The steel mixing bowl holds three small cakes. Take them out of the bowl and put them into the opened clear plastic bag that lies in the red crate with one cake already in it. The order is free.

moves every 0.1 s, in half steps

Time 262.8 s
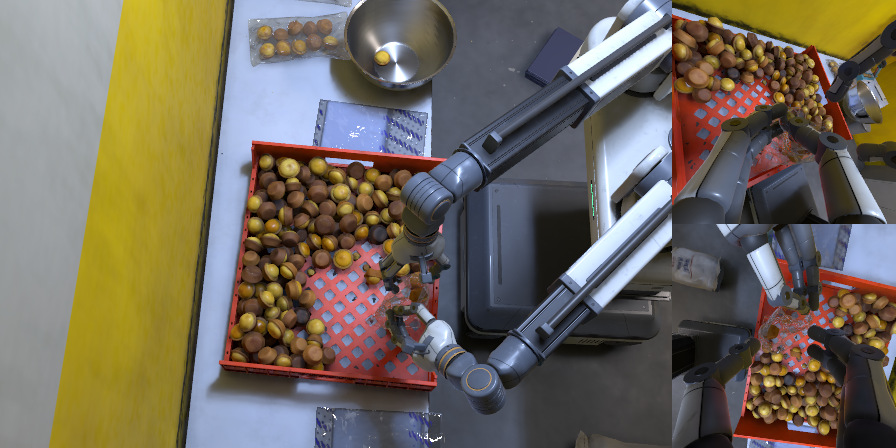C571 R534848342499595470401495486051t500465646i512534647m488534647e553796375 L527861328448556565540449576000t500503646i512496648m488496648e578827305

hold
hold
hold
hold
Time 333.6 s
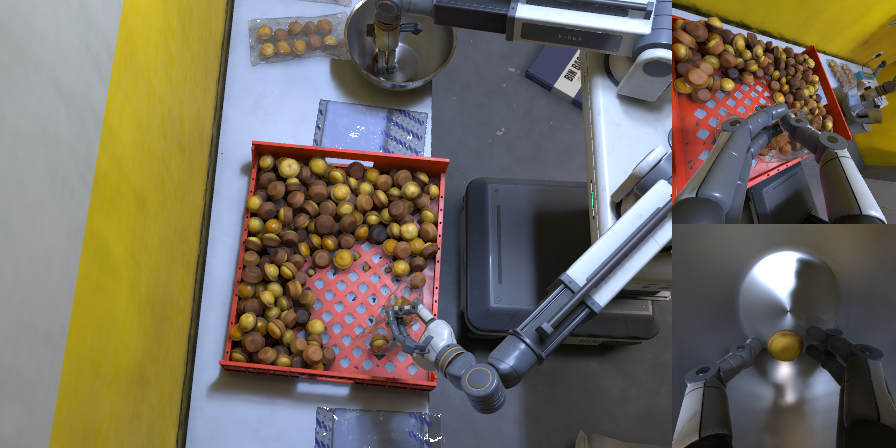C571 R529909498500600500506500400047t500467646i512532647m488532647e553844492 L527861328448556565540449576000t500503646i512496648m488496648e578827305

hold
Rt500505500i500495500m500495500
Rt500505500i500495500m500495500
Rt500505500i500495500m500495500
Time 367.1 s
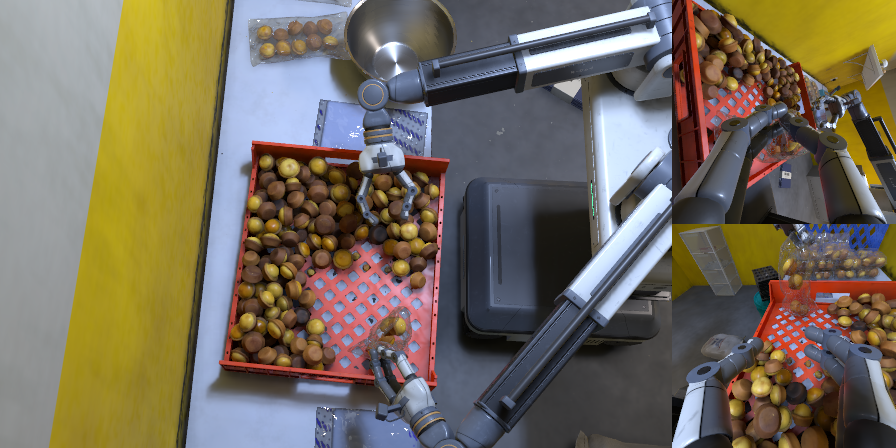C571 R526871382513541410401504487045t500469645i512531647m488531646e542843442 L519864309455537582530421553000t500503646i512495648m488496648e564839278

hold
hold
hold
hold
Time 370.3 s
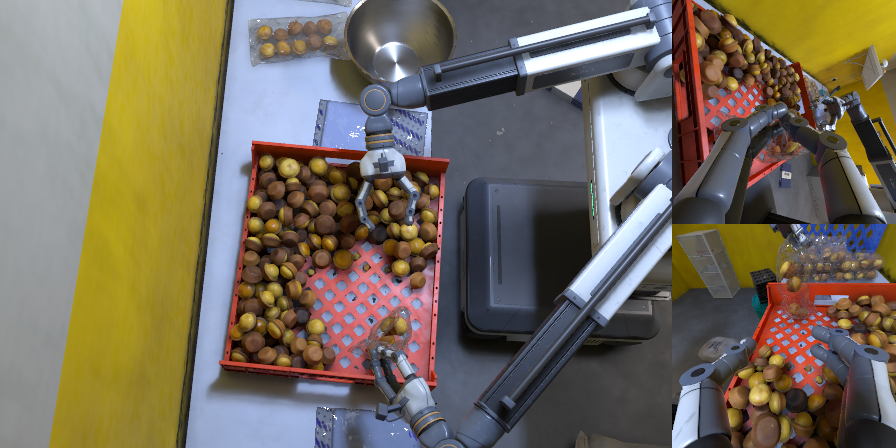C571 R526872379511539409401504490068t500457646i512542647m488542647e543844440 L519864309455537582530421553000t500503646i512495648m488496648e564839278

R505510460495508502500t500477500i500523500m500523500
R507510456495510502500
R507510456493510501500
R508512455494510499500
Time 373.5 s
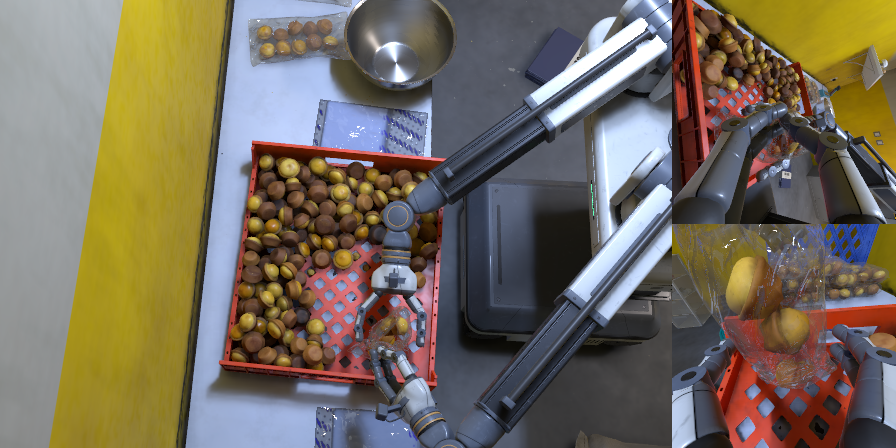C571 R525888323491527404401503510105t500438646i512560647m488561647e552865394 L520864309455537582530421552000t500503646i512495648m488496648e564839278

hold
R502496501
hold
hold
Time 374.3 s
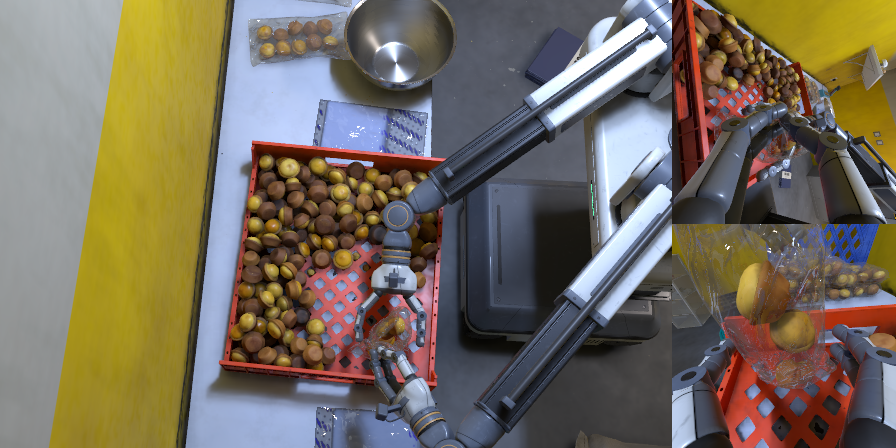C571 R525888323491527404401503510105t500438646i512560647m488561647e552865394 L520864309455537582530421552000t500503646i512495648m488496648e564839278

hold
hold
hold
hold
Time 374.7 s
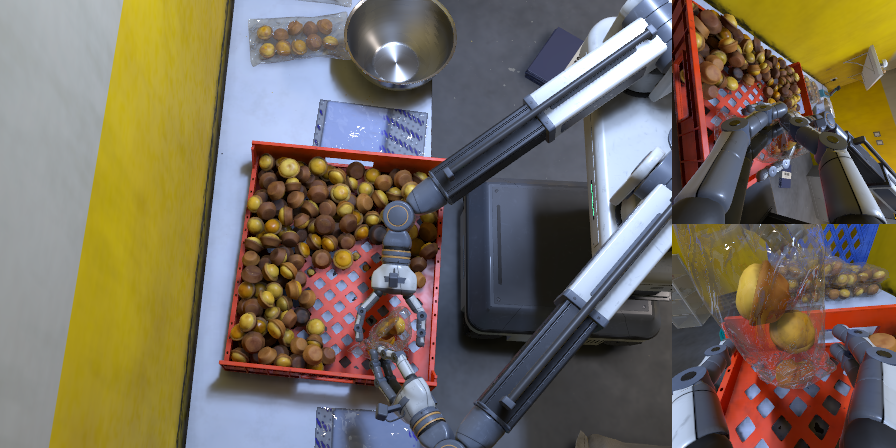C571 R525888323491527404401503510105t500438646i512560647m488561647e552865394 L520864309455537582530421552000t500503646i512495648m488496648e564839278

Rt500504500i500499500m500499500
Rt500512500i500491500m500490500
Rt500513500i500489500m500488500
Ri500489500m500488500
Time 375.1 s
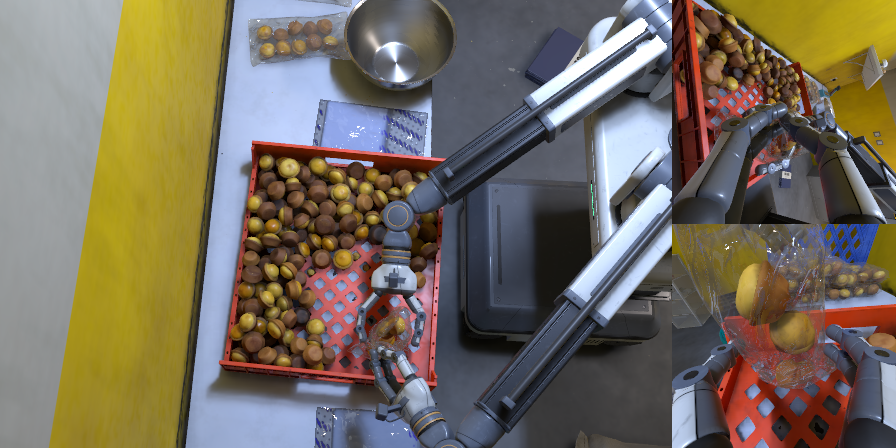C571 R525888323491527404401503510085t500449646i512552647m488551647e552865394 L519864309455537582530421552000t500503646i512495648m488496648e564839278

Ri500489500m500488500
Rt500503500i500489500m500488500
Rt500505500i500488500m500489500
Rt500507500i500495500m500495500
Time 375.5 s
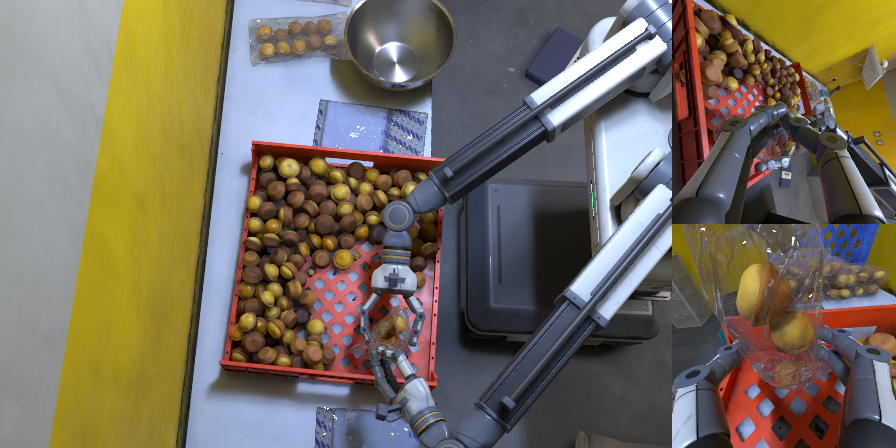C571 R525888323491527404401503510070t500453646i512541647m488539647e552865394 L520864309455537582530421552000t500503646i512495648m488496648e564839278

Rt500509500i500495500m500496500
Rt500509500i500496500
Rt500500499m500496500
Rt500500499i500494499m500493499
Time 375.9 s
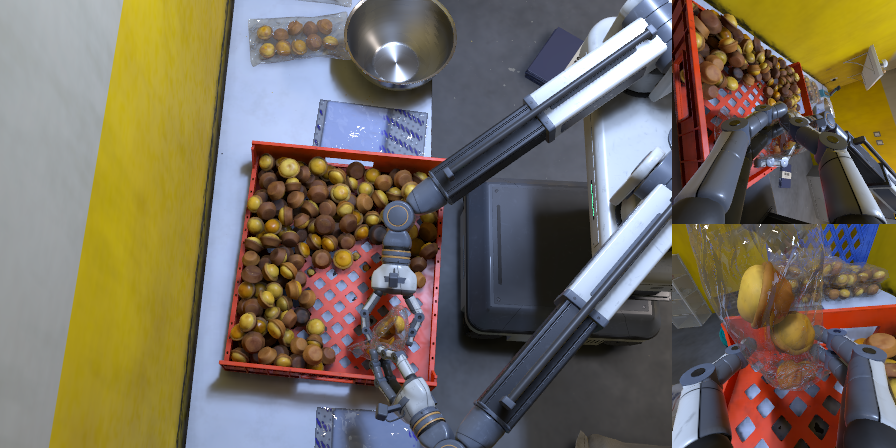C571 R525888323491527404401503510058t500460645i512535647m488535647e552865394 L519864309455537582530421553000t500503646i512495648m488496648e564839278

Rt500501499i500494499m500493499
Rt500502500
Rt500502500i500497500m500496500
Rt500502500i500497500
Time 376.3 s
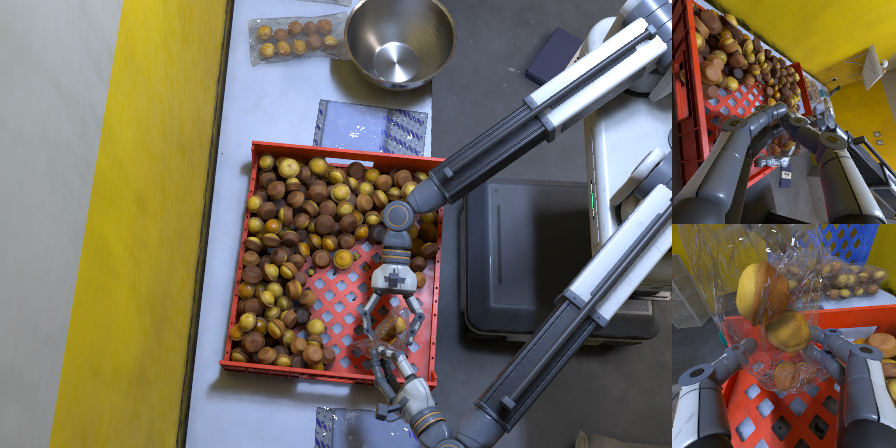C571 R525888323491527404401503510051t500461645i512531646m488529646e551865394 L520864309455537582530421552000t500503646i512495648m488496648e564839278

Ri500498500
hold
hold
hold
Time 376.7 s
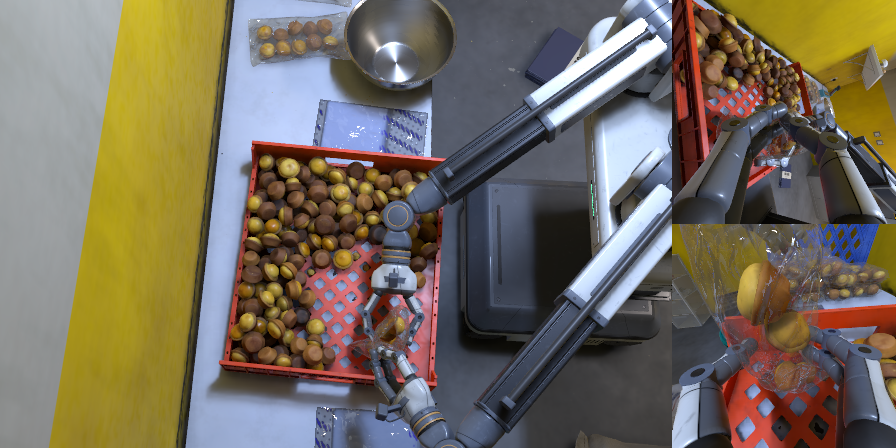C571 R525888323491527404401503510049t500462645i512530646m488528646e552865394 L520864309455537582530421552000t500503646i512495648m488496648e564839278

hold
hold
hold
hold
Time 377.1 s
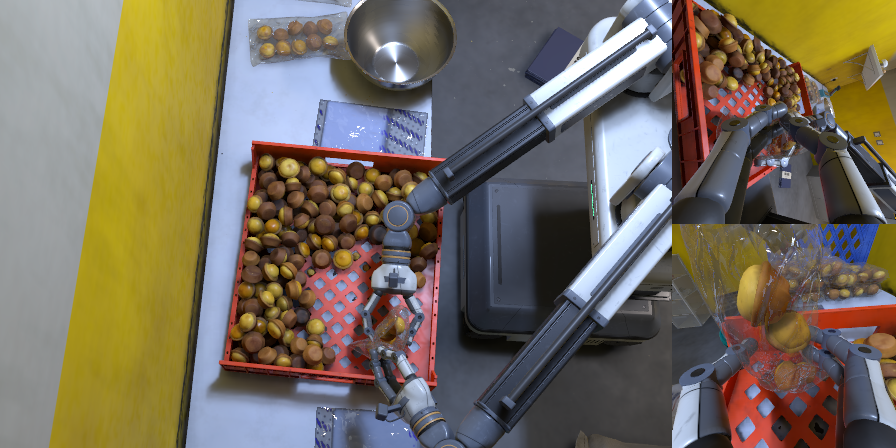C571 R525888323491527404401503510049t500462645i512530646m488528646e552865394 L520864309455537582530421552000t500503646i512495648m488496648e564839278

hold
hold
hold
hold
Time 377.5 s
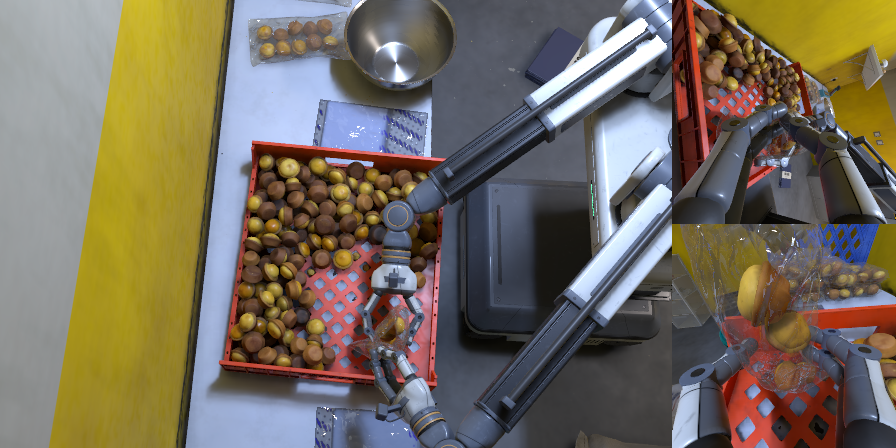C571 R525888323491527404401503510049t500462645i512530646m488528646e552865394 L520864309455537582530421552000t500503646i512495648m488496648e564839278

hold
hold
hold
hold
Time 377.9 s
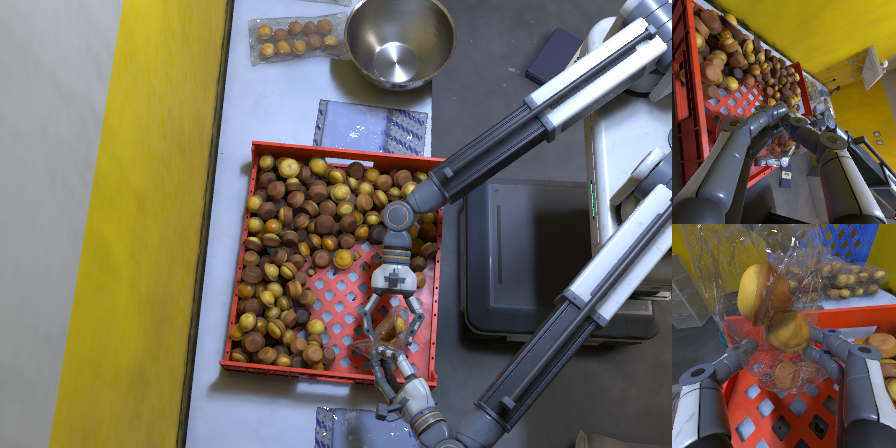C571 R525888323491527404401503510049t500462645i512530646m488528646e552865394 L520864309455537582530421552000t500503646i512495648m488496648e564839278

hold
hold
hold
hold
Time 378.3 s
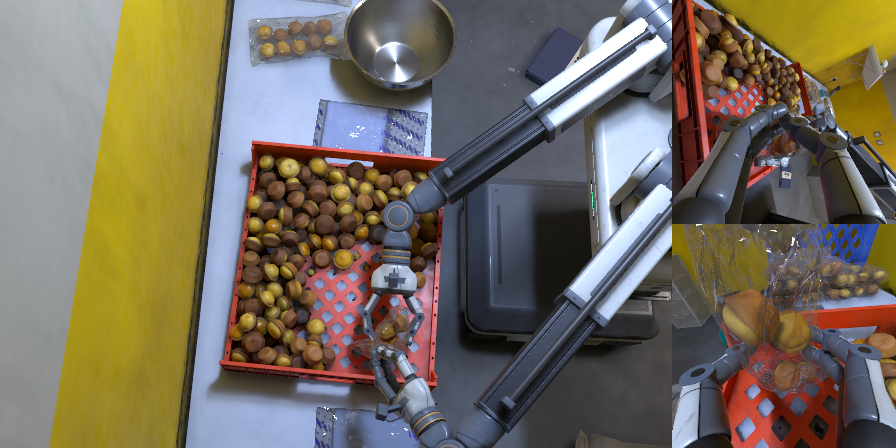C571 R525888323491527404401503510049t500462645i512530646m488528646e552865394 L520864309455537582530421552000t500503646i512495648m488496648e564839278

hold
Rt500497501i500502501m500503501
Rt500489502i500513502m500514502
Rt500480501i500525501m500527501
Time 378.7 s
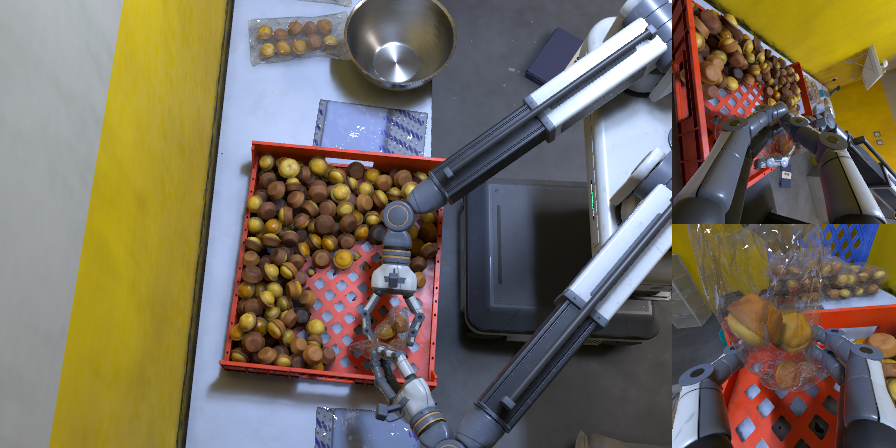C571 R525888323491527404401503510064t500455647i512538648m488537648e552865394 L519864309455537582530421552000t500503646i512495648m488496648e564839278

Rt500480499i500526499m500527499
Rt500487499
hold
hold
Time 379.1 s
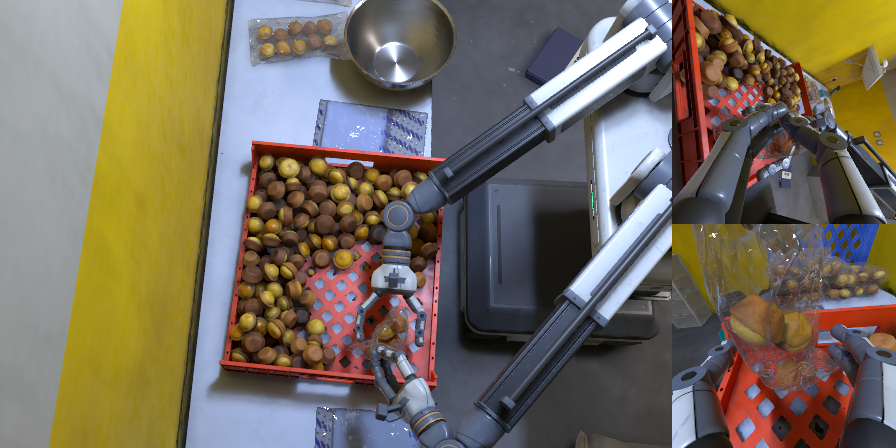C571 R525888323491527404401503510102t500439646i512559647m488559647e552865394 L519864309455537582530421552000t500503646i512495648m488496648e564839278

Rm500502500
hold
hold
hold
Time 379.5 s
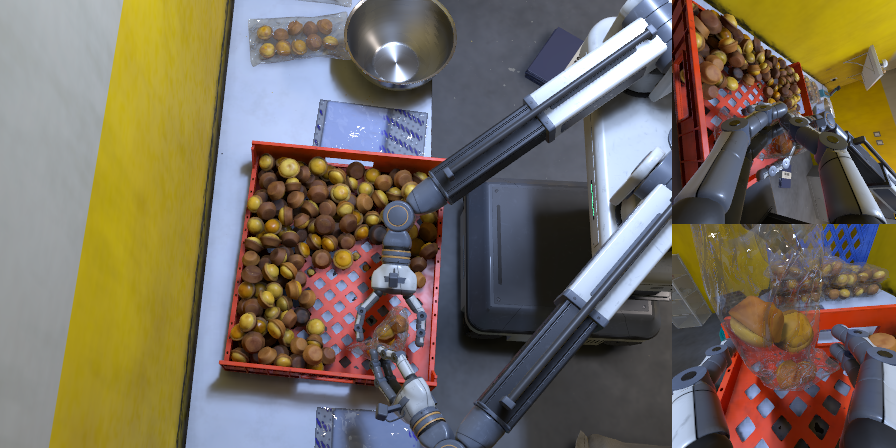C571 R525888323491527404401503510103t500439646i512559647m488560647e552865394 L519864309455537582530421552000t500503646i512495648m488496648e564839278

hold
hold
hold
hold
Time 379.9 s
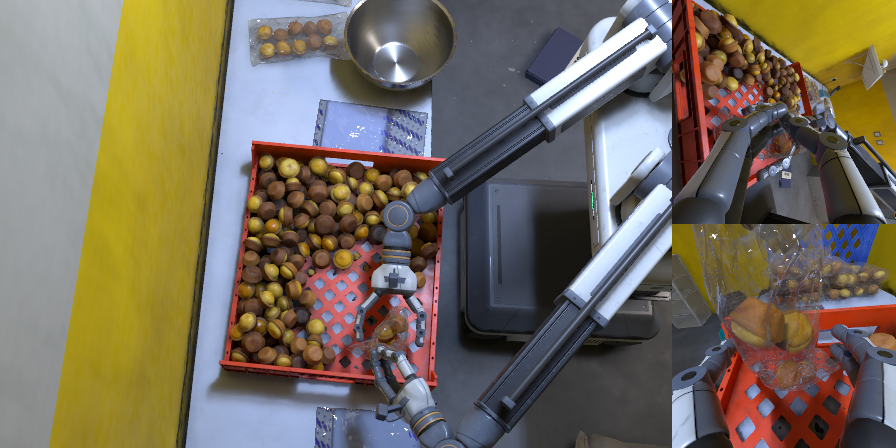C571 R525888323491527404401503510104t500439646i512559647m488560647e552865394 L519864309455537582530421552000t500503646i512495648m488496648e564839278

hold
hold
hold
hold
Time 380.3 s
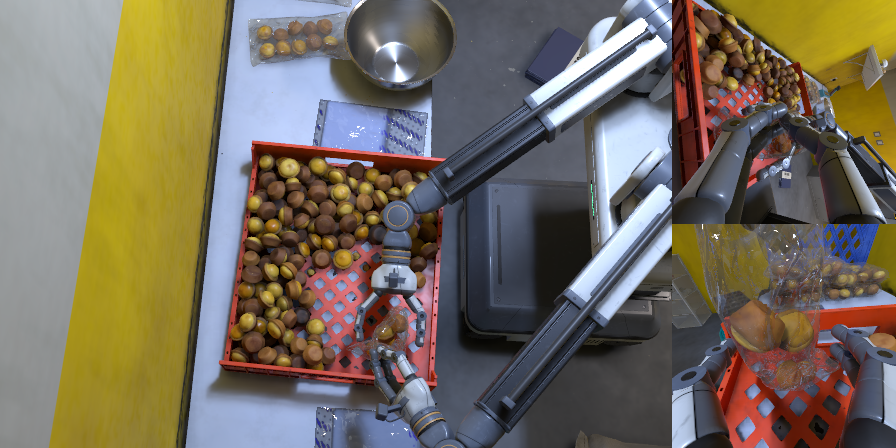C571 R525888323491527404401503510104t500439646i512559647m488560647e552865394 L519864309455537582530421552000t500503646i512495648m488496648e564839278

hold
hold
hold
hold
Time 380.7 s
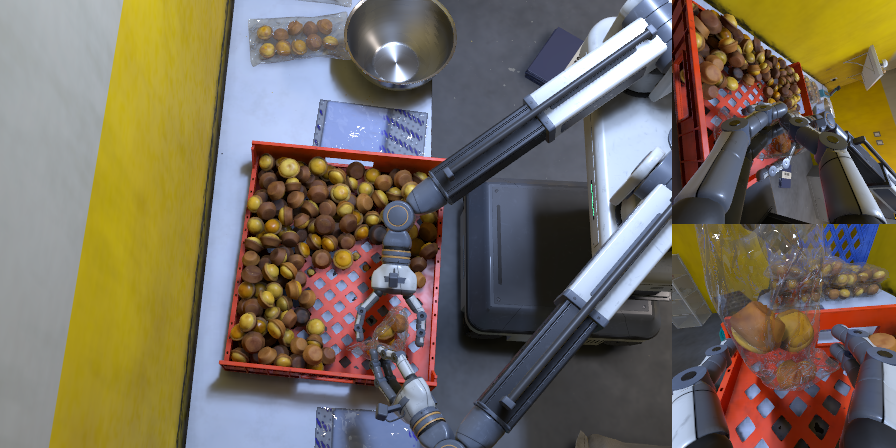C571 R525888323491527404401503510104t500439646i512559647m488560647e552865394 L519864309455537582530421552000t500503646i512495648m488496648e564839278

hold
R503494508
R503490520
R504484536
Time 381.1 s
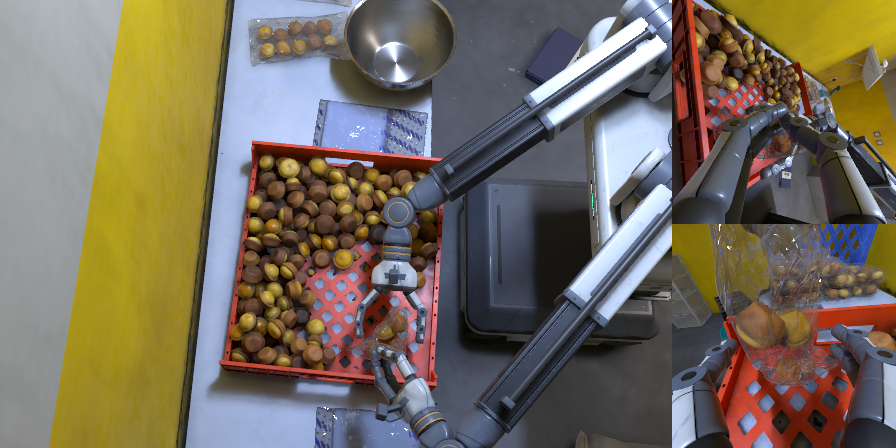C571 R525887325491527404401503510104t500439646i512559647m488560647e552864396 L519864309455537582530421552000t500503646i512495648m488496648e564839278

R505478550
R507476560
R508474567
R508474567
